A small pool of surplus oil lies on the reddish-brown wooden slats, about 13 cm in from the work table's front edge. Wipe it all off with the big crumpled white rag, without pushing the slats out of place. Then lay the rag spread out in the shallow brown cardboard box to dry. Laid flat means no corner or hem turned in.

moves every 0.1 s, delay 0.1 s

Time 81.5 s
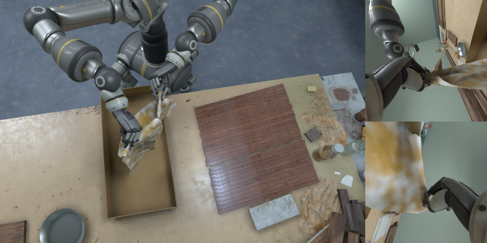C571 R460682295473559423591489460000t509539602i515548605m505538552r491537546l481536543e391657388 L484685336505539408595526516000t510464603i514455604m506462553r491464547l481465543e549676443

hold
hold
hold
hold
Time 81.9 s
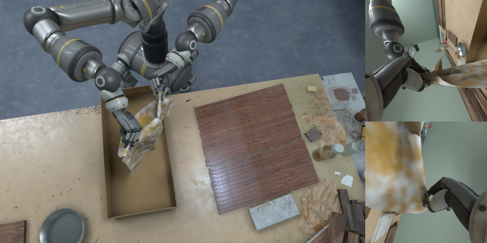C571 R460682295473559423591489460000t509539602i515548605m505538552r491537546l481536543e391657388 L484685336505539408595526516000t510464603i514455604m506462553r491464547l481465543e549676443

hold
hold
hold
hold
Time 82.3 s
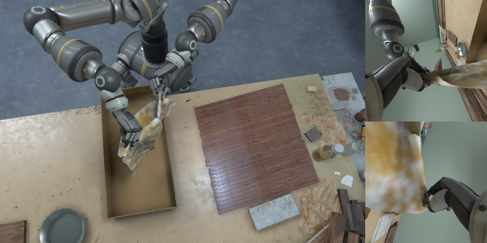C571 R460682295473559423591489460000t509539602i515548605m505538552r491537546l481536543e391657388 L484685336505539408595526516000t510464603i514455604m506462553r491464547l481465543e549676443

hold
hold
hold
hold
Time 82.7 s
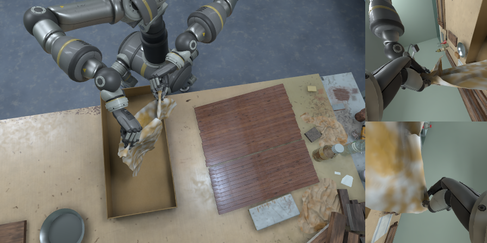C571 R460682295473559423591489460000t509539602i515548605m505538552r491537546l481536543e391657388 L484685336505539408595526516000t510464603i514455604m506462553r491464547l481465543e549676443

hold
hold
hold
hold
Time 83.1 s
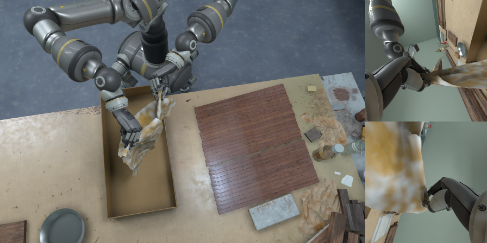C571 R460682295473559423591489460000t509539602i515548605m505538552r491537546l481536543e391657388 L484685336505539408595526516000t510464603i514455604m506462553r491464547l481465543e549676443

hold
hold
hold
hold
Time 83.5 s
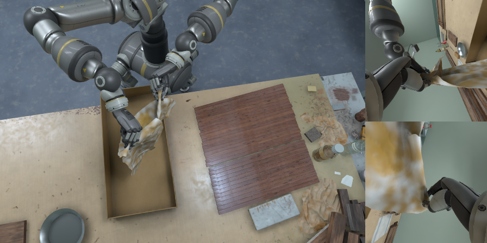C571 R460682295473559423591489460000t509539602i515548605m505538552r491537546l481536543e391657388 L484685336505539408595526516000t510464603i514455604m506462553r491464547l481465543e549676443

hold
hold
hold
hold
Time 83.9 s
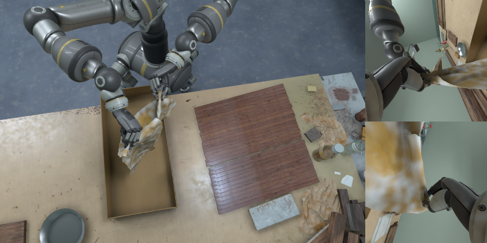C571 R460682295473559423591489460000t509539602i515548605m505538552r491537546l481536543e391657388 L484685336505539408595526516000t510464603i514455604m506462553r491464547l481465543e549676443

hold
R510498504499497498500 L508498505502499499500
R522497509498494496500 L517496511503498497500
R533498515498493494500 L527496517504498497500
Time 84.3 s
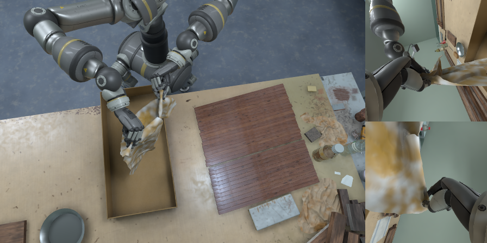C571 R465681296479558421592486465000t509539602i515548605m505538552r491537546l481536543e391659387 L487684338508541409596523518000t510464603i514455604m506462553r491464547l481465543e551673445

R541500518498492493500 L533498521504498498500
R544500518497491492500 L536499522504498498500
R544501518498491492500 L536500522503498498500
R543501519498491491500 L535499522503498498500
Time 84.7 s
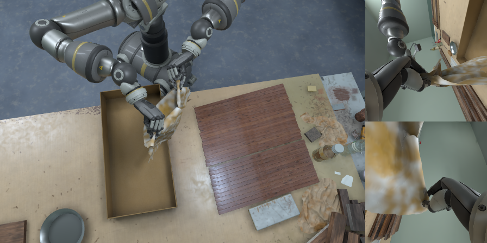C571 R484681304496557418594474477000t509539602i515548605m505538552r491537546l481536543e394667380 L503684347512545411596519522000t510464603i514455604m506462553r491464547l481465543e563668455

R543502520499491491500 L535500523503498498500e522491527
R544502519500492495500 L535501522503498498500e521493528
R545504519500493500500 L535502522502497499500e521498528
R545506519500494502500 L535504522502497499500e520502527
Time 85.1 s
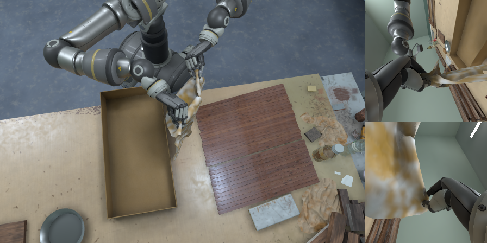C571 R504682313510556418594467489000t509539602i515548605m505538552r491537546l481536543e403681368 L519684357516548414595515527000t510464603i514455604m506462553r491464547l481465543e573666468

R545506519501494502500e552559470 L535504522502497499500e519504528
R545505520501494502500e556549477 L535504522502497499500e518505528
R545505521501493502500 L535505522502497499500e516506528
R546507522501493502500 L535507522501497500500e515507529
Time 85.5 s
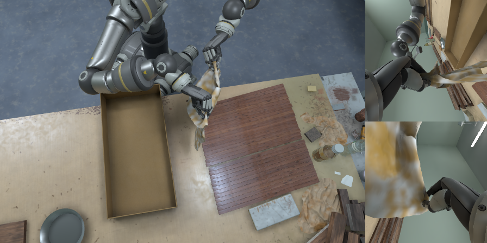C571 R525685321516558420595470498000t509539602i515548605m505538552r491537546l481536543e426703357 L535686367521550416594513531000t510464603i514455604m506462553r491464547l481465543e582668480

R546509521501494501500 L535508522501496500500
R545510521501494501500 L535509522502496499500
R545510521501494501500 L535509522502496499500
R545511522501494501500 L535509522501495500500
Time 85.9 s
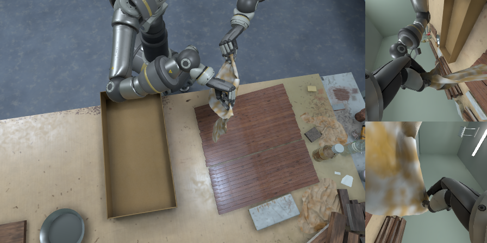C571 R545689330522559423596472506000t509539602i515548605m505538552r491537546l481536543e448710355 L551690377527551418592512537000t510464603i514455604m506462553r491464547l481465543e588673493

R545512522501494500500 L534510522501495499500e508508528
R543512521501495500500 L533510521502495499500e506506526
R540512519501496500500 L531511519502495499500e504508524
R532510516502496500500 L525510515502496500500e503507519
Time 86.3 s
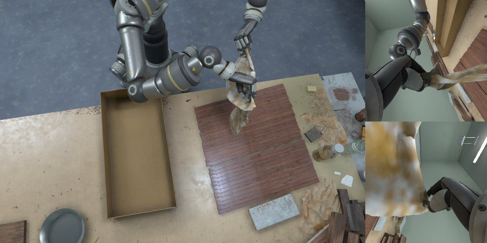C571 R565694339528561426595473513000t509539602i515548605m505538552r491537546l481536543e466714357 L566695386533553422589510545000t510464603i514455604m506462553r491464547l481465543e591677505

R523509513502496501500 L518509512502497500500e502505513
R512506506 L510506506e501503507
R504501501500499500500i502485494
hold
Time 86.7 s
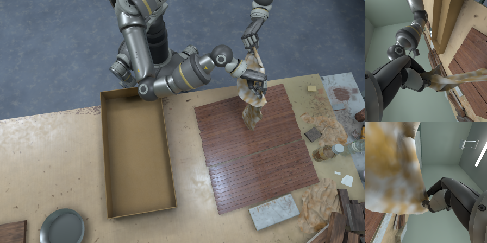C571 R572697343530562428595473516000t510539602i515547605m505538552r491537546l481536543e471715359 L572697389535554424588509547000t510464603i514455604m506462553r491464547l481465543e591678509

hold
Rt503511495
hold
L500500500
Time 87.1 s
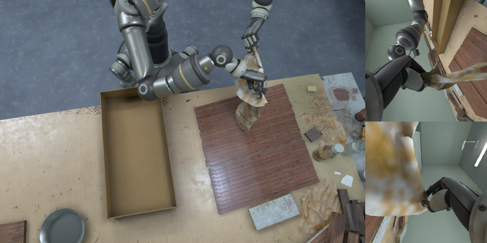C571 R572697343530562428595473516000t511538602i518546605m505538552r491537546l481536543e471715359 L572697389535554424588509547000t510464603i514455604m506462553r491464547l481465543e591678509

hold
hold
hold
hold
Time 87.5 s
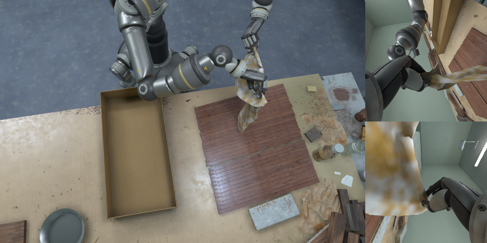C571 R572697343530562428595473516000t511538602i518546605m505538552r491537546l481536543e471715359 L572697389535554424588509547000t510464603i514455604m506462553r491464547l481465543e591678509

hold
hold
hold
hold
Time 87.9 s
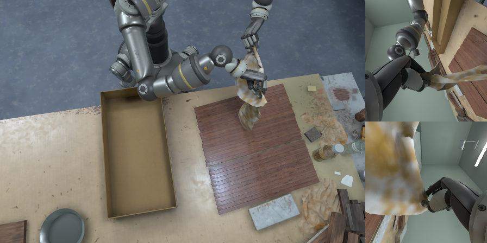C571 R572697343530562428595473516000t511538602i518546605m505538552r491537546l481536543e471715359 L572697389535554424588509547000t510464603i514455604m506462553r491464547l481465543e591678509

hold
hold
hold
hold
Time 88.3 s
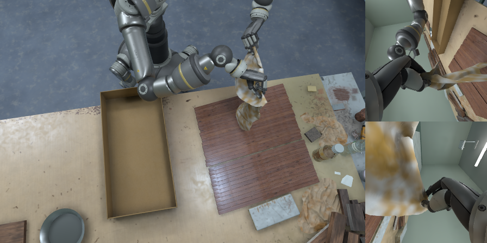C571 R571697343530562428595473516000t511538602i518546605m505538552r491537546l481536543e471715359 L572697389535554424588509547000t510464603i514455604m506462553r491464547l481465543e591678509

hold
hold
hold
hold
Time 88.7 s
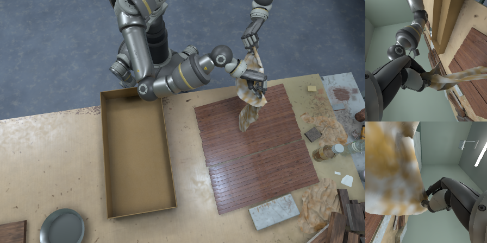C571 R571697343530562428595473516000t511538602i518546605m505538552r491537546l481536543e471715359 L572697389535554424588509547000t510464603i514455604m506462553r491464547l481465543e591678509

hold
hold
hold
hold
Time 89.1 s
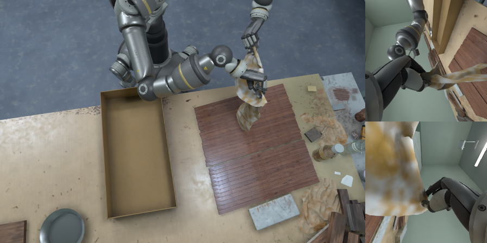C571 R572697343530562428595473516000t511538602i518546605m505538552r491537546l481536543e471715359 L572697389535554424588509547000t510464603i514455604m506462553r491464547l481465543e591678509

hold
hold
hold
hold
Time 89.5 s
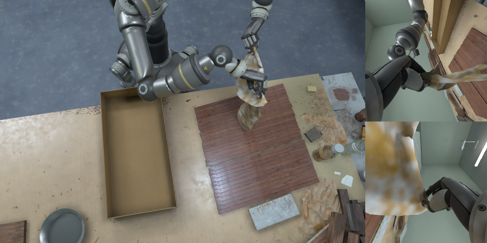C571 R572697343530562428595473516000t511538602i518546605m505538552r491537546l481536543e471715359 L572697389535554424588509547000t510464603i514455604m506462553r491464547l481465543e591678509

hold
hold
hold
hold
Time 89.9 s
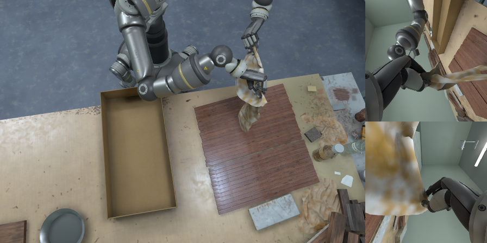C571 R572697343530562428595473516000t511538602i518546605m505538552r491537546l481536543e471715359 L572697389535554424588509547000t510464603i514455604m506462553r491464547l481465543e591678509

R497510501502499502500 L496509501501500500500
R493521501503497504500 L490520501503500500500
R488532501503497505500 L485532501504500500500
R485539502504497505500 L481540502504501500500e500504494
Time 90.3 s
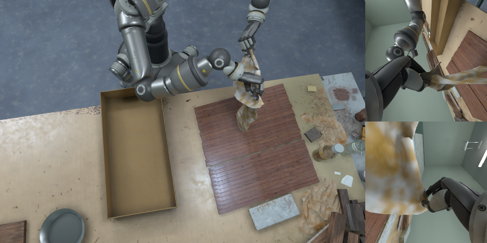C571 R568705343529566431596477518000t511538602i518546605m505538552r491537546l481536543e466718359 L568706390535557426588507547000t510464603i514455604m506462553r491464547l481465543e591679508

R485543504505497506500 L479543503504501500500e501509493
R485543503504497506500 L479542503505501500500
R484544503505497507500 L479544503505501501500
R484543503505497507500 L479544503505501500500
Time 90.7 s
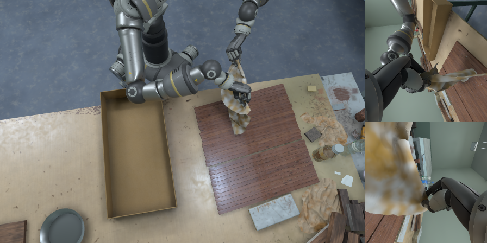C571 R561725345525574437596485522000t511538602i518546605m505538552r491537546l481536543e456723359 L558725391534562429589504546000t510464603i514455604m506462553r491464547l481465543e592686504

R485543503505497507500 L479543503505501500500
R485543503504498507500 L479543503505501500500
R484543503504498506500 L479542503504501500500
R482540503504498506500 L477539502504501501500
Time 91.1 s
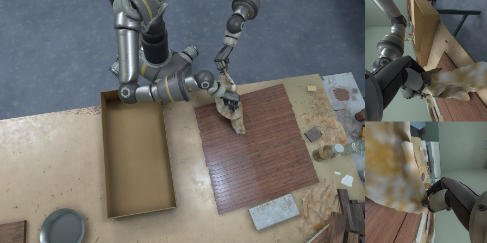C571 R555742347521579443597492524000t511538602i518546605m505538552r491537546l481536543e450726361 L550742392533566433589501545000t510464603i514455604m506462553r491464547l481465543e591697500

R475529502503499506500 L470529501504501501500
R466517500502499505500 L463517500503502501500
R458505498501500504500 L456505498502503501500
R453498497500501503500 L451498497501503501500
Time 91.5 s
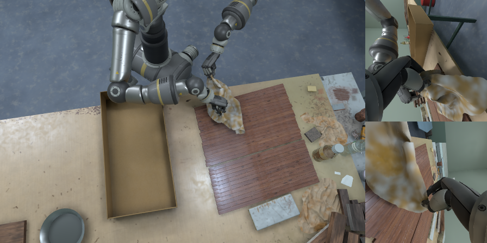C571 R540753347514583446597500525000t511538602i518546605m505538552r491537546l481536543e434723361 L533753393530570436591501542000t510464603i514455604m506462553r491464547l481465543e586712492

R452494496499502502500t504513494i499485492 L451494496500503501500
R453492495498503500500t504511495i499486493 L453492495
R460484491497503499500t504515493i499483491 L462484491499502501500
R467475485496504499500t504513495i499485493 L470476486498502501500
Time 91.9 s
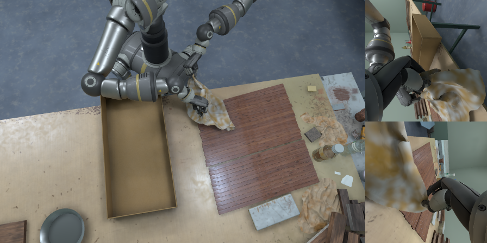C571 R519749345512581443598501522000t510539602i517546605m505538552r491537546l481536543e414705362 L513749390526571434592502539000t510464603i514455604m506462553r491464547l481465543e580718480

R474467480495505498500t504511496i500486494 L479469481496502500500
R477463478495505498500 L483465479496502500500
R477461477495506498500 L484463478496501501500e491478475
R477461477495506498500t504511495e485460515 L484463478495501501500
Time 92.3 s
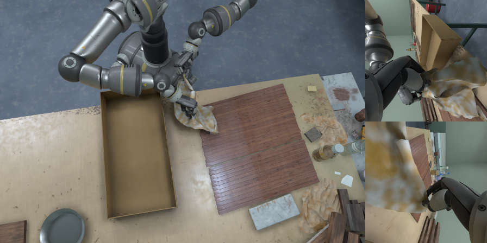C571 R508733335509576436599500514000t511539602i518546605m505538552r491537546l481536543e405682367 L504734381524567430593505537000t510464603i514455604m506462553r491464547l481465543e575710469

R478461478494506498500e485465517 L484463478495502500500
R478462477494506498500 L485464478495502500500
R477462476495507499500 L485464477494502501500
R476463476495507499500 L485465476494502501500e489467482
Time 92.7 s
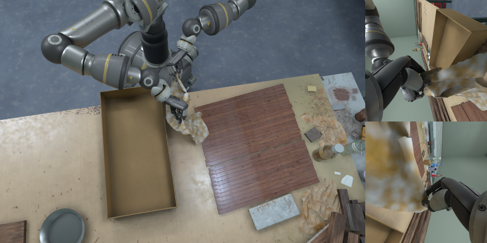C571 R498715325504570429600498504000t511539602i519546605m505538552r491537546l481536543e399667375 L497717371522561424594509534000t510464603i514455604m506462553r491464547l481465543e570702459

R473467474495508500500 L487468474494502501500e489451484
R469470471495508500500 L489471471494502501500e486452486
R468472470495508500500 L490474469493502501500e484468486
R467474470496509500500 L491475468493503501500e482483485
